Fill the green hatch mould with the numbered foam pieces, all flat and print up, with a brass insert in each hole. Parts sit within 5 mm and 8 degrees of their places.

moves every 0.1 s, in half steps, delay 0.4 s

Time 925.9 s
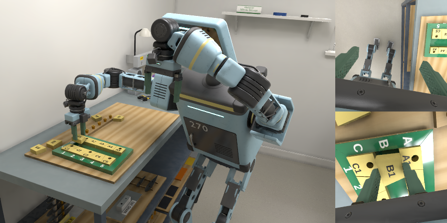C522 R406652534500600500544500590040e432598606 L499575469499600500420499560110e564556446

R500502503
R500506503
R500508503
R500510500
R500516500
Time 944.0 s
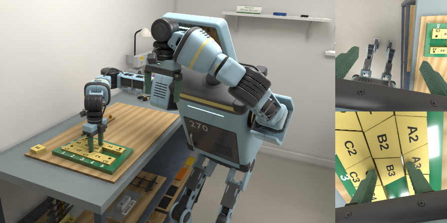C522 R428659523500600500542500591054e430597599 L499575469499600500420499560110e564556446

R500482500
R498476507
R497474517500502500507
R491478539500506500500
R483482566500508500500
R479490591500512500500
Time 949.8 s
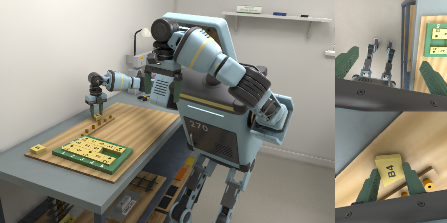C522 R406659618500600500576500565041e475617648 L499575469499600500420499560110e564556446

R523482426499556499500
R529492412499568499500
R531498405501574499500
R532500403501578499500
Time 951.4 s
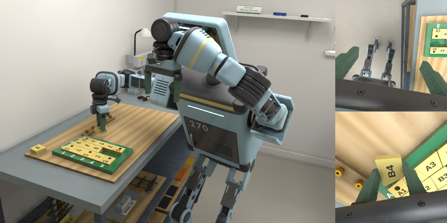C522 R428650552500600500548500412041e446605628 L499575469499600500420499560110e564556446

R529510417499566501500e468480417
R521514435499552501500e478494436
R512514461499534499500
R506510480499518499500
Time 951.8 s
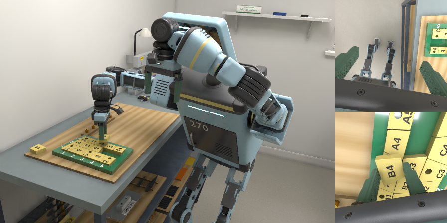C522 R435650530500600501492501400041e434597609 L499575469499600500420499560110e564556446

R503506494
hold
R500500500
hold
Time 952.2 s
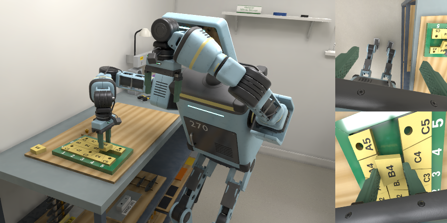C522 R439653518500600500459500409041e429594594 L499575469499600500420499560110e564556446

hold
R499502499
R500506497
R500510497
R500514500
R500518500
R500520500
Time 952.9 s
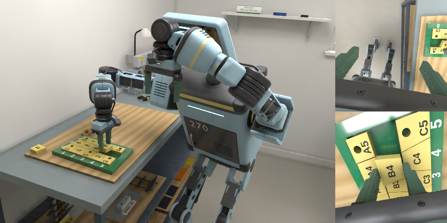C522 R439653518500600500458500409041e428594593 L499575469499600500420499560110e564556446

R499514501
R496508501
R496504501
R499504501500500500513
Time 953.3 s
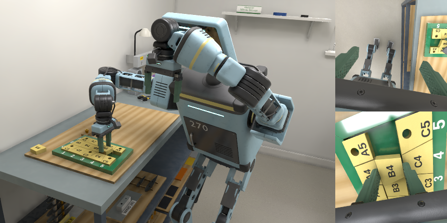C522 R439657517500600500458500409041e428595593 L499575469499600500420499560110e564556446

hold
hold
hold
hold
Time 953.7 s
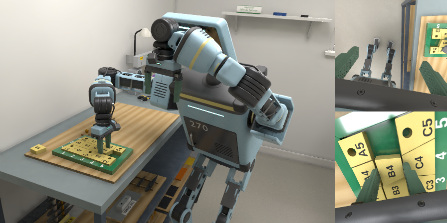C522 R439658517500600500458500409041e428595593 L499575469499600500420499560110e564556446

hold
R500492500
R500482500
R493476501
R482476501500502500507
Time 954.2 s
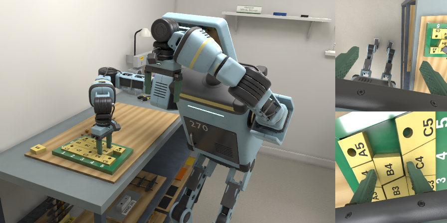C522 R439659518500600500458500409054e428595593 L499575469499600500420499560110e564556446

R456478500
R429484504500504500500
R401492506
R382496507500506500500e497504494
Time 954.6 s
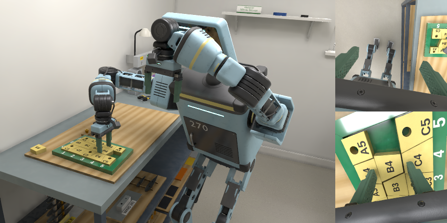C522 R438656518500600500458500409054e428594593 L499575469499600500420499560110e564556446

R375498505499506501500e496502484
R373500505500506503500e492502474
R371500507500506503500
R373502505500506500500
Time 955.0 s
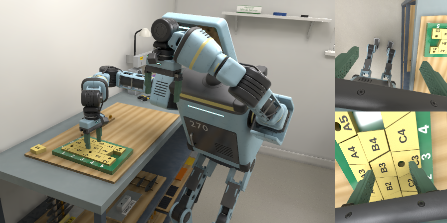C522 R424652518501600500456500410061e429593595 L499575469499600500420499560110e564556446

R380502504500506500500
R391504504500506503500
R404508503
R415514504500504503500
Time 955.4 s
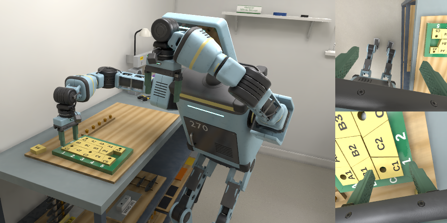C522 R396652520500600500452500413061e427594589 L499575469499600500420499560110e564556446

R435518501
R463516499
R484512498
hold
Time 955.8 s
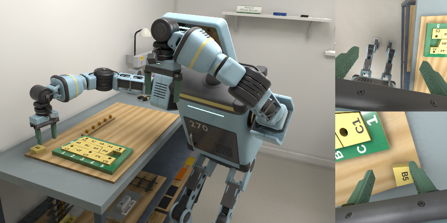C522 R372653521501600500448500415061e426593575 L499575469499600500420499560110e564556446

hold
hold
R499512499500502500497
R499522499500502500496
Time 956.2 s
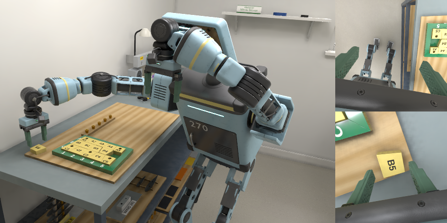C522 R363656522500600500447500415061e426596565 L499575469499600500420499560110e564556446

R501528499
R501524499
R500518500
R500512500
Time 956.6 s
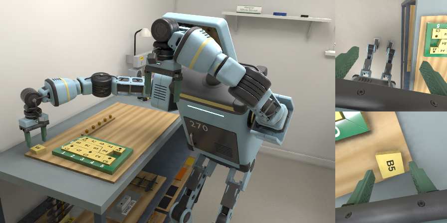C522 R363657522500600500446500416061e426596564 L499575469499600500420499560110e564556446

R500508500500500500497
hold
R500500500500500500497
hold
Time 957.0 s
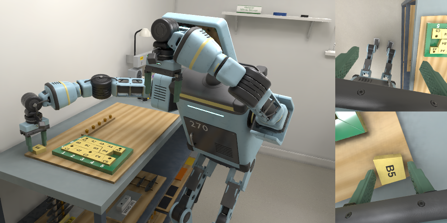C522 R363662522500600500446500416057e426598564 L499575469499600500420499560110e564556446

R500500500500500500497
hold
R500500500500500500497
hold
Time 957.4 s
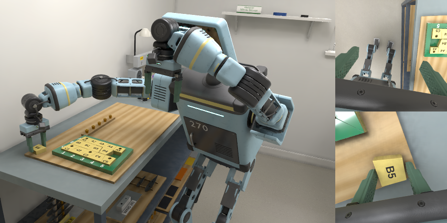C522 R363663522500600500446500416051e426599564 L499575469499600500420499560110e564556446

hold
hold
R500500500500500500497
R500500500500500500496
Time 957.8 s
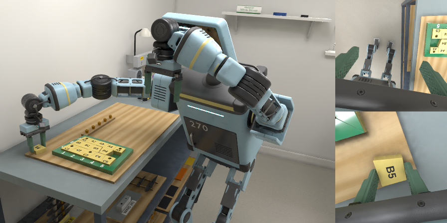C522 R363663522500600500446500416046e426599564 L499575469499600500420499560110e564556446

R500500500500500500509
R500500500500500500497
hold
hold
R500500500500500500496
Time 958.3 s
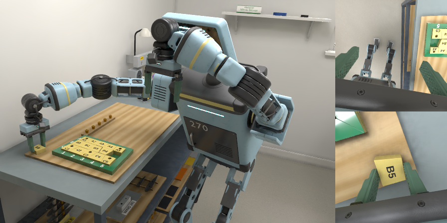C522 R363663521500600500446500416043e426599564 L499575469499600500420499560110e564556446

R500500500500500500509
R500500500500500500497
R500500500500500500509
hold
R500494500
R500482500
R500468500500500500497
R503460500500498500496
R510456499500490500509
R521458499500478500500
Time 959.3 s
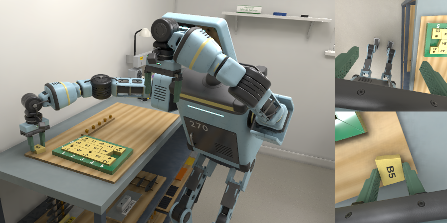C522 R363662521500600500446500416040e426598564 L499575469499600500420499560110e564556446

R535468497500462500497
R551482496500446500509
R564494494501432499500
R571498493501424499500e502502551
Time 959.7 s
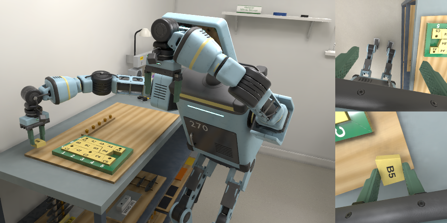C522 R364653521500600500451500413040e426594566 L499575469499600500420499560110e564556446

R572500492499422499500e503508550
R574502493499422499500
R572500492500422500500
R572500492501422499500
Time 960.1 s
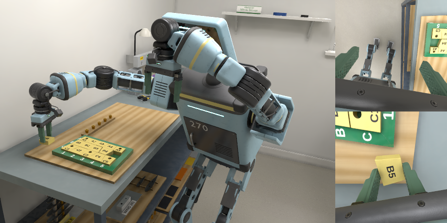C522 R376650520499600501492501400041e426590576 L499575469499600500420499560110e564556446

R572500492501422499500
R572502495500424497500e502506520
R574500493499422499500e502506517
R572500492500422500500e502504514
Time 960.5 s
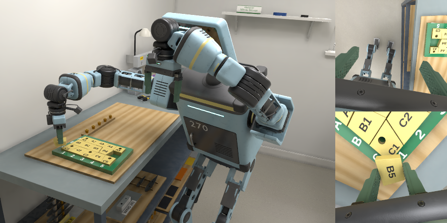C522 R392650518499600500550500413041e427591586 L499575469499600500420499560110e564556446

R572500492500422500500e501502507
R572500492501422499500e500504503
R571500493501422499500
R574502493500422497500
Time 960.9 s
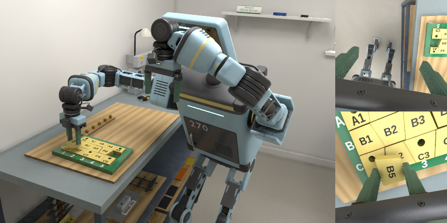C522 R408650517500600500590500456041e428592590 L499575469499600500420499560110e564556446

R574500493499422499500
R574500493500422500500
R572502492500422500500
R572504492501422499500e495502483
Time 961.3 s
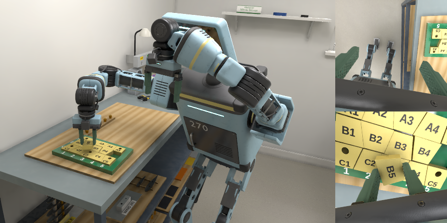C522 R424650515499600500599501513041e428592591 L499575469499600500420499560110e564556446

R564508494501432499500
R552514494500444497500
R537514495499460499500
R520512498500478500500
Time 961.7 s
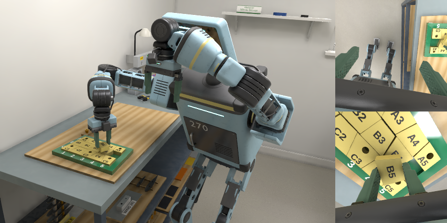C522 R440650513499600500575501567041e428590589 L499575469499600500420499560110e564556446

R510508499500490500500
R503504500
hold
hold
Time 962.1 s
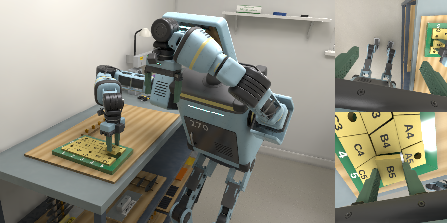C522 R449652512500600500547500588041e427591586 L499575469499600500420499560110e564556446

hold
R500508500
R500516500
R500516500500498500500
R497510500
R497510500500500500500
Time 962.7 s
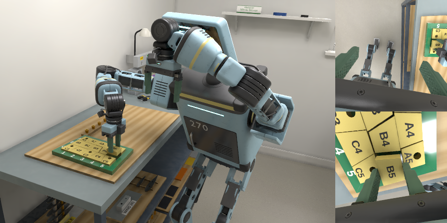C522 R451653512500600500543500590041e427591585 L499575469499600500420499560110e564555446

R499512501
R500510500
R500508500
hold
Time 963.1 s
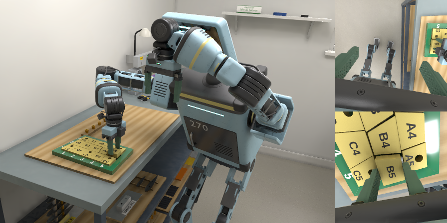C522 R450656512500600500542500591041e427592585 L499575469499600500420499560110e564556446

R501504501500500500514
hold
R500500500
hold
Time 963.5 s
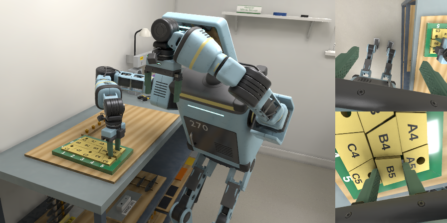C522 R450658512500600500542500591041e427592585 L499575469499600500420499560110e564555446

hold
hold
R500492500
R500484500
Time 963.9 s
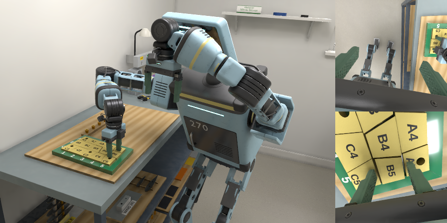C522 R450659513500600500542500591055e427593585 L499575469499600500420499560110e564556446

R497478506
R488476514500500500497
R474478530
R458484551500500500497
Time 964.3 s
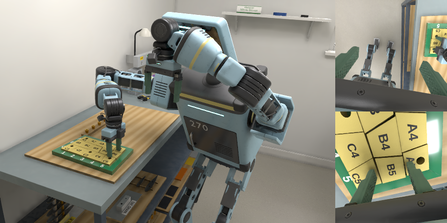C522 R450657513500600500542500591055e427592585 L499575469499600500420499560110e564556446

R440490574e522526590
R429496587500500500497e532536600
R424500594
R424500594500500500497
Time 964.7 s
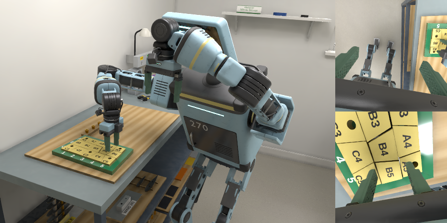C522 R446653517500600500542500591048e428591590 L499575469499600500420499560110e564556446

R424500594
R423500593501502501497
R424502592
R426502590500500500497e534514545
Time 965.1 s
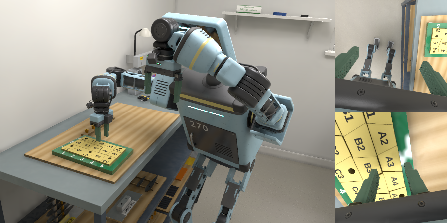C522 R431652536500600499542501591042e434598610 L499575469499600500420499560110e564556446

R436504578e529508533
R450506561501500501497
R469506535
R485506517501500501497
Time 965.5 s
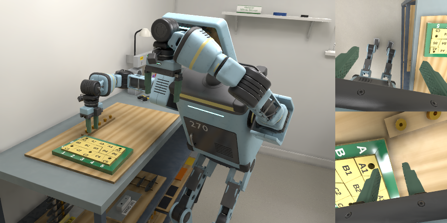C522 R415652556500600499543500590036e444605625 L499575469499600500420499560110e564556446

R494504506
hold
hold
hold
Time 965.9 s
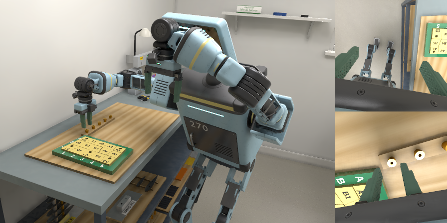C522 R405653568500600500543500590030e448607630 L499575469499600500420499560110e564556446

R500510500
R501520501500500500497
R501526501
R500524500
R500518500
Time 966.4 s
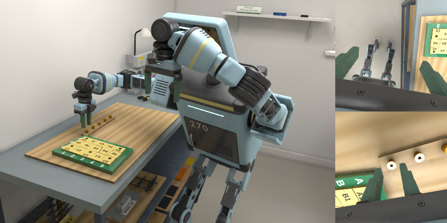C522 R405654568500600500543500590030e448607631 L499575469499600500420499560110e564556446

R500510500
R500506500
R500504500500500500497
hold
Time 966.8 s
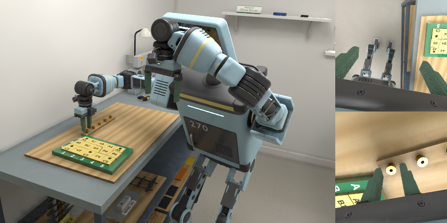C522 R405659568500600500543500590030e449607631 L499575469499600500420499560110e564556446

R500500500500500500497
hold
R500500500500500500497
hold
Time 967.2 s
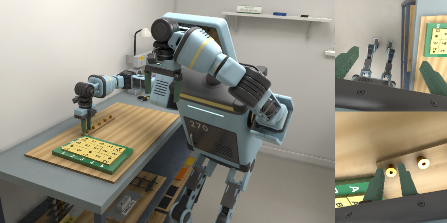C522 R405660568500600500543500590026e449607631 L499575469499600500420499560110e564556446

R500500500500500500497
hold
R500500500500500500497
hold
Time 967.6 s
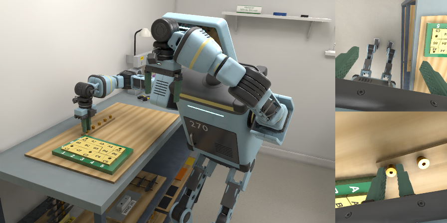C522 R405660568500600500543500590020e449607631 L499575469499600500420499560110e564556446

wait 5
R500484500500500500495
R501466499
R503456494
R505454485
R511462456
